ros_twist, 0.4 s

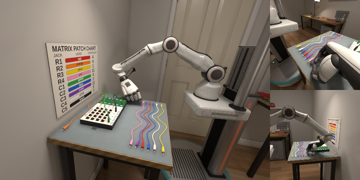R 546 -7 9, -47 -18 -87, -36 93 0, 0, tips 24 51 154, 27 76 156, 9 62 91, -14 59 82, -30 59 74. Base. Camera 587 861 413, 0 -94 -34, -100 -3 9

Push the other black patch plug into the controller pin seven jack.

twist: {linear: {x: -0.001, y: 0.000, z: 0.042}, angular: {x: 0.00, y: 0.00, z: 0.00}}
gripper: {position: 0.000}
thumb: {thumb_x: 0.000, thumb_y: 0.000, thumb_z: 0.000}
index: {index_x: 0.000, index_y: 0.000, index_z: 0.000}
middle: {middle_x: 0.000, middle_y: 0.003, middle_z: -0.003}
ring: {ring_x: 0.000, ring_y: 0.002, ring_z: -0.002}
little: {little_x: -0.001, little_y: 0.001, little_z: -0.003}
cmd_vel: {linear: {x: 0.000, y: 0.000}, angular: {z: 0.000}}
